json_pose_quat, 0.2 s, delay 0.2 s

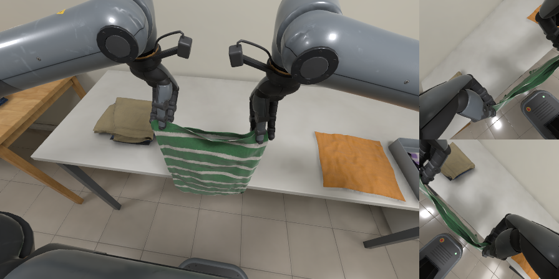R 398 -57 1153, -51 -6 -86, 85 11 -51, 0, tips 16 37 125, 24 52 126, 6 53 126, -13 47 121. L 401 159 1157, -51 4 -86, -86 5 51, 0, tips 16 -38 125, 24 -53 126, 6 -53 126, -13 -47 121. Base. Head 9 52. Camera 125 11 1463, 61 9 -78, 15 -99 0
{"right": {"position": [0.398, -0.057, 1.153], "rotation": [0.176, -0.639, -0.722, 0.199], "gripper": 0.000, "thumb": [0.016, 0.037, 0.125], "index": [0.024, 0.052, 0.126], "middle": [0.006, 0.053, 0.126], "ring": [-0.013, 0.047, 0.121]}, "left": {"position": [0.401, 0.159, 1.157], "rotation": [0.178, 0.660, -0.702, -0.197], "gripper": 0.000, "thumb": [0.016, -0.038, 0.125], "index": [0.024, -0.053, 0.126], "middle": [0.006, -0.053, 0.126], "ring": [-0.013, -0.047, 0.121]}, "base": [0.000, 0.000, 0.000], "head": [0.150, 0.900]}

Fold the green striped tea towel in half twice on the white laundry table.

{"right": {"position": [0.408, -0.056, 1.126], "rotation": [0.176, -0.638, -0.723, 0.199], "thumb": [0.018, 0.055, 0.120], "index": [0.023, 0.043, 0.122], "middle": [0.006, 0.048, 0.123], "ring": [-0.012, 0.047, 0.121]}, "left": {"position": [0.410, 0.160, 1.129], "rotation": [0.178, 0.660, -0.703, -0.197], "thumb": [0.019, -0.064, 0.115], "index": [0.023, -0.037, 0.119], "middle": [0.006, -0.045, 0.122], "ring": [-0.012, -0.047, 0.121]}}
